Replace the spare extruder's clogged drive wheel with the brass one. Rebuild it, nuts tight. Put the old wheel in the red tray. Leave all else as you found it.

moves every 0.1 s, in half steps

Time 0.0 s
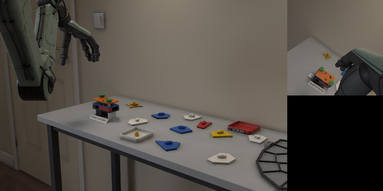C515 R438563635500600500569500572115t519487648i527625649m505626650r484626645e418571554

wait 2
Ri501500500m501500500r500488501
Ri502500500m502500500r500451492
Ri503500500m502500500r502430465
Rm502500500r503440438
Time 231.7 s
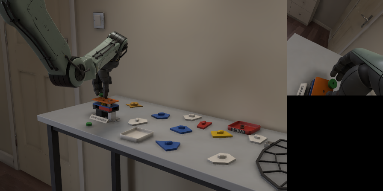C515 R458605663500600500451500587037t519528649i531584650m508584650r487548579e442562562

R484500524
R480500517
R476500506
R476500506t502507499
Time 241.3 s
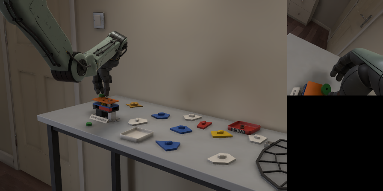C515 R458604668500600501451500587037t514528648i531584650m508584650r486548579e442559566

R479502487t509500500
R478502494
R480502501t508506500
R481502507t505508500
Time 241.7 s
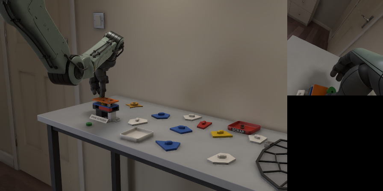C515 R454604667500600500451500587043t522522649i531584650m508584650r486548579e440561565

R482502514t503510500
R488502516t500511499
R494502519t497511499
R503500521t494509499
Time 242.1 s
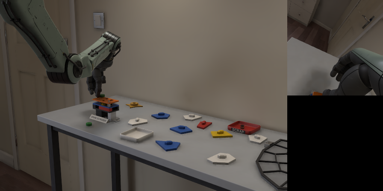C515 R451605669500600500451500587035t527529649i531584650m508584650r486548579e439560566

R510498519t492506499
R516498515t490502499
R519498515t489499499
R513490525t488497500
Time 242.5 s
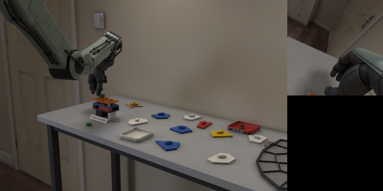C515 R452605672500600500451500587028t526536648i531584650m508584650r486548579e441557569

R500484527t491494500
R479488505t499495501
R463496478t503496501
R471508458t504497501
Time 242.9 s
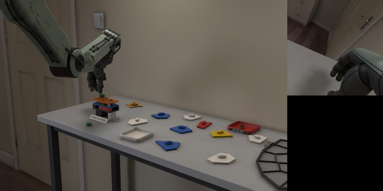C515 R449603674500600500451500587035t516530648i531584650m508584650r486548579e439557570

R492514449
R516512452
R535506461t501500500
R547502480
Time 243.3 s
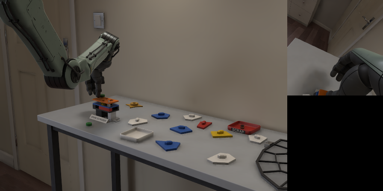C515 R451605664500600501451500587036t519529649i531584650m508584650r486548580e439564561

R549500496
R533498502
hold
hold
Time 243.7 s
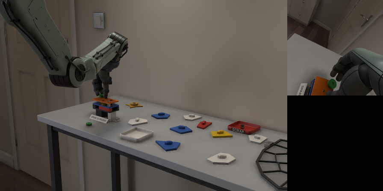C515 R458605663500600500451500587036t519529649i531584650m508583650r486548579e442563562

hold
hold
R500502500
R500506500
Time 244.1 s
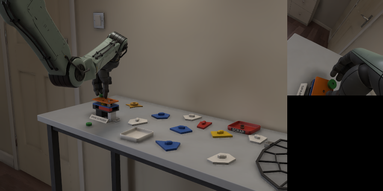C515 R458605663500600500451500587036t519529649i531584650m508583650r486548579e442563562

hold
hold
hold
hold
Rt500504500i500497500m500497500
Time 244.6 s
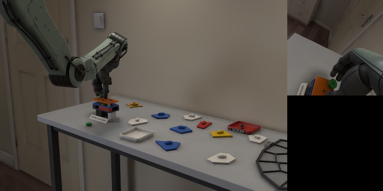C515 R458605663500600500451500587036t519529649i531584650m508583650r486548579e442563562

Rt500505500i500495500m500496500
Rt500505500i500495500m500495500
Rt500505500i500495500m500495500
Rt500505500i500495500m500495500
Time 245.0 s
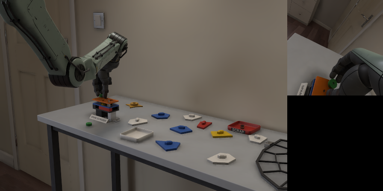C515 R458605663500600500451500587025t519534649i531578650m508577650r486548579e442563562

Rt500505500i500495500m500495500
Rt500503500i500499500m500495500
Rt500504498i500498499m500499499
R501502499t501508498i499496499m500498499r500501498
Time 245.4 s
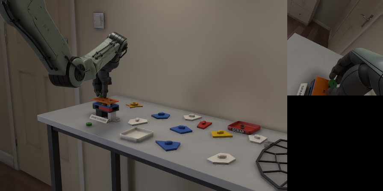C515 R458605663500600500451500587019t519537649i531576650m508575650r486548580e442562562

Rt501508498i499496499r500500497
Rt501508498i499495499m500496499r500500496
Rt501508498i499494498m500495498r500500496
Rt501509498i499493498m499494498
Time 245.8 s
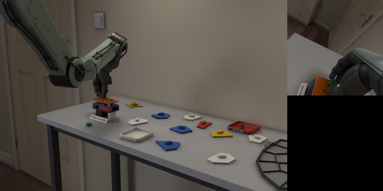C515 R458605663500600500451500587017t520539648i531575650m508575650r486548575e442563562

Rt501510497r500500497
R500500500500504500500t501511497i499492498m499494498r500501497
R500500500500520500500t501512497m500494498r500501497
R500500500500536500500r500501497
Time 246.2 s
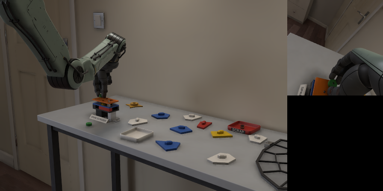C515 R458605663500600500460500592016t519540648i531574650m508574649r486550571e441564561

R501500499500544500500r500501497
R500500500500546500500
R500500500500544500500r500501498
R500500500501544499500t504512496m500493497r500501499
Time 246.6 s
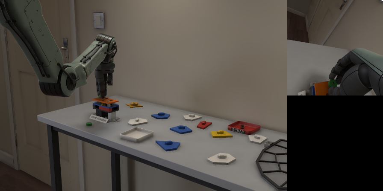C515 R458605663499600500494500600015t517540648i531574650m508574650r486551568e436569556

R500500500501546499500r500501499
R500500500500544500500t505512497
R500500500499544499500
R500500500499546499500t506514496i498492497
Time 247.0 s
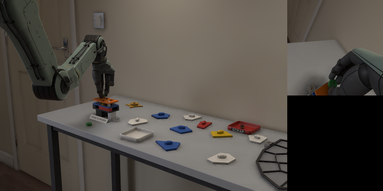C515 R458605663500600500528500596015t517540648i531574650m508574649r486552568e431571553

R501500499500546500500t506516495i498491497m500492497
R500500500500544500500t507519494i498490497m499491496
R500500500500544500500t507518494
R501500501499546499500
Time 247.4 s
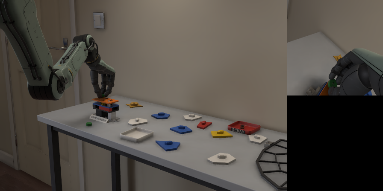C515 R457605663499600500559500581014t517540648i532574650m507573649r486552568e427571554

R501500501499546499500m500492497
R501500501501546499500
R501500501501546499500
R500500500499542499500t509519494m500493497
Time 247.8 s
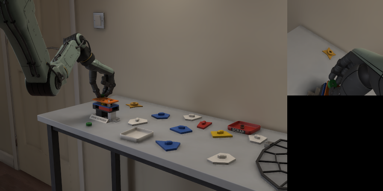C515 R457605663500600501581499559014t516539648i532573650m508572649r486552568e423569559

R500500500497526500500
Rt511519494i497490496
hold
R501500501500500500500
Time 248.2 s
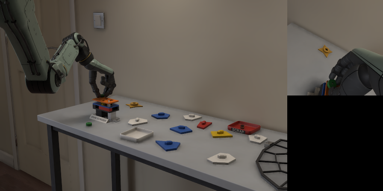C515 R458605663500600500587500549014t516539648i531574650m508571648r486552568e423567561

R500500503500502500500
R500500503500516500500t511519494i498489496m500495498
R500500503500530500500
R499500504500534500500
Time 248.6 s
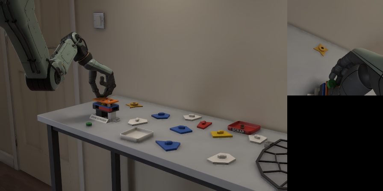C515 R458605663500600500594500535014t517539648i531574649m508570648r486552568e422566563

R499500504500536500500
R500500503500536500500
R500500503500534500500
R501500501500522500500
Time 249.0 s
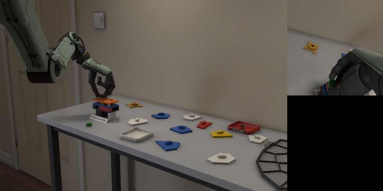C515 R457605663501600500599499511015t518539648i531573649m508572649r486552568e420561570

hold
hold
R500500500
hold
Rt511520494i497489497
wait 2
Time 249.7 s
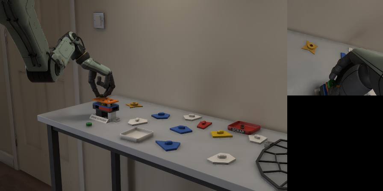C515 R457605663501600500600499510015t518539648i531574650m508572649r486552568e420560571

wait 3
Rt510519494m500496499
Rt505509497i499494498m500498499
R502502504t500499500i500501500m500500499
Rm500501500
Rt501500500
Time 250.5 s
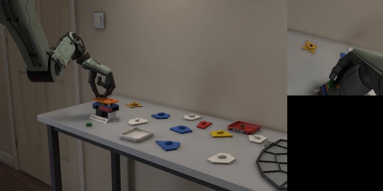C515 R458605663501600500600499509018t517536648i530575650m508572648r486552568e420560571

Rt502500500i500501500m500501500
R499498501t502500500i500502500m500502500
R499486501t502496500i500506500m500507500r500499501
R500474500499498501500t502491500i500509500m500512501r500498506
R498466493499492501500t501491500
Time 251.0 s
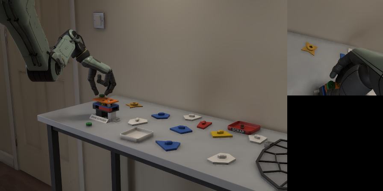C515 R458602664500600500600500510029t519532649i530581650m508579649r486550569e421560572

R496464486500482500500t500495500r500499507
R496470475500474500500r500499506
R492480466500470500500r500499505
R493490469500466500500r500499504
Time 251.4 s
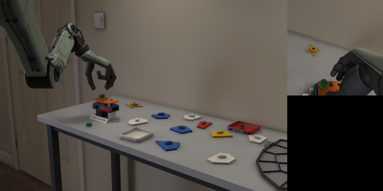C515 R456596658500600500596500528039t519527649i530585650m508585650r486549578e421565564

R497496479500464500500
R496498483499462501500
R496500483499462501500
R496500478500464500500
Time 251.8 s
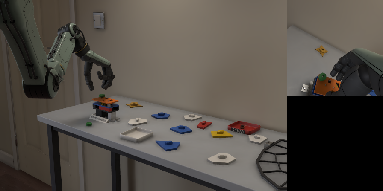C515 R455595654500600500584500554039t519527649i530585650m508585650r486548580e422571555

R496498475500464500500
R493498472500462500500
R493500469501464501500
R493502469501464501500
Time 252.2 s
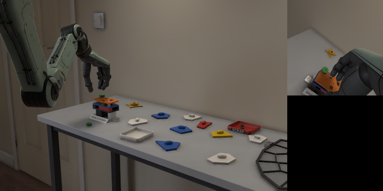C515 R453595648500600500565499576039t519527649i530585650m508585650r486548580e423576546

R493500469499462501500
R494500468499464501500
R495500469500464500500
R494502471500462500500
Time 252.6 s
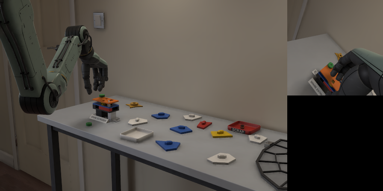C515 R452595641500600500540500592039t519527649i530585650m508585650r486548580e424579538

R493502472499462501500
R494504476499464501500
R496504480500464500500
R496506480500464500500
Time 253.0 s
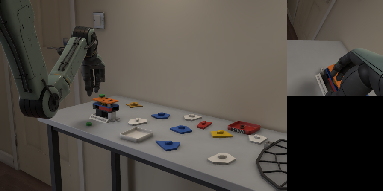C515 R450595636501600500512500599039t519527649i530585650m508585650r486548580e426580534

R498506482499464501500
R496508483499464501500
R496512483499462501500
R496526478499462501500
